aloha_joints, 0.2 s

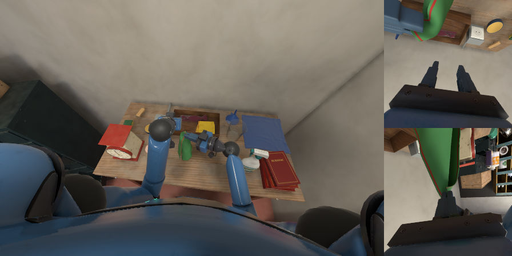R joints -17 -9 123 61 -63 -55, 428 71 313, 34 92 -20, -94 35 0, 2. L joints -18 3 146 -14 -103 9, 482 139 369, 73 0 -68, 0 100 0, 46. Torso joints 825. Base. Camera 101 8 879, 55 7 -83, 12 -99 0
[-0.316, 0.050, 2.550, -0.240, -1.798, 0.163, 0.48, -0.293, -0.160, 2.146, 1.073, -1.096, -0.964, 0.02, 0.825, 0.000, 0.000, 0.000]

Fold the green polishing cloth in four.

[-0.316, 0.050, 2.550, -0.240, -1.798, 0.163, 0.48, -0.293, -0.161, 2.146, 1.073, -1.096, -0.964, 0.01, 0.825, 0.000, 0.000, 0.000]
